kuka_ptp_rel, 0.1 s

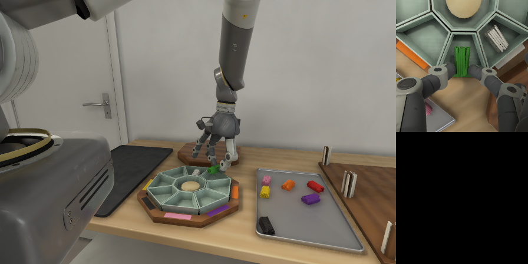R joints 66 54 41 98 -54 57 -54, 514 -297 894, -3 12 -99, 86 51 3, 19, tips 0 -23 176, 30 103 172, 0 20 178, -30 103 172. Torso joints 833. Base. Camera -155 -222 1193, 96 -1 -27, -2 -100 -2

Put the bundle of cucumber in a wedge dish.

PTP_REL {A1 -0.03, A2 -0.09, A3 -0.02, A4 0.25, A5 0.00, A6 -0.19, A7 0.23}
GRIP(4.6)
